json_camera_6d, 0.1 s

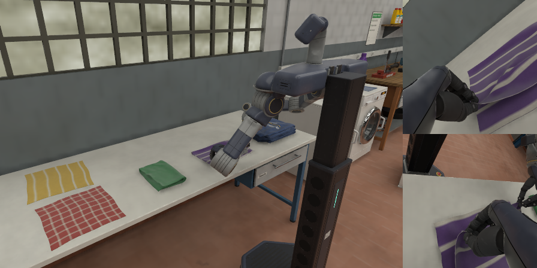R 288 69 1775, -6 89 46, -17 44 -88, 0, tips 15 48 121, 16 59 126, 3 55 124, -13 51 121, -28 53 109. L 91 141 1594, -25 71 65, 57 66 -50, 0, tips 14 -41 125, 21 -51 126, 4 -49 124, -12 -47 122, -28 -49 109. Base. Camera 1611, 0 -92 -40
{"right": {"position": [0.288, 0.069, 1.775], "rotation": [0.984, 0.128, -0.123, -0.168, 0.442, -0.881], "gripper": 0.000, "thumb": [0.015, 0.048, 0.121], "index": [0.016, 0.059, 0.126], "middle": [0.003, 0.055, 0.124], "ring": [-0.013, 0.051, 0.121], "little": [-0.028, 0.053, 0.109]}, "left": {"position": [0.091, 0.141, 1.594], "rotation": [0.783, -0.244, 0.573, 0.568, 0.656, -0.497], "gripper": 0.000, "thumb": [0.014, -0.041, 0.125], "index": [0.021, -0.051, 0.126], "middle": [0.004, -0.049, 0.124], "ring": [-0.012, -0.047, 0.122], "little": [-0.028, -0.049, 0.109]}, "base": [0.000, 0.000, 0.000]}

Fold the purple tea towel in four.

{"right": {"position": [0.294, 0.075, 1.775], "rotation": [0.986, 0.123, -0.111, -0.155, 0.443, -0.883], "gripper": 0.000, "thumb": [0.019, 0.071, 0.108], "index": [0.019, 0.037, 0.117], "middle": [0.004, 0.048, 0.121], "ring": [-0.013, 0.051, 0.122], "little": [-0.028, 0.053, 0.109]}, "left": {"position": [0.095, 0.151, 1.592], "rotation": [0.783, -0.244, 0.573, 0.551, 0.700, -0.455], "gripper": 0.000, "thumb": [0.020, -0.077, 0.105], "index": [0.019, -0.030, 0.115], "middle": [0.005, -0.041, 0.120], "ring": [-0.012, -0.047, 0.122], "little": [-0.028, -0.050, 0.109]}, "base": [0.000, 0.000, 0.000]}
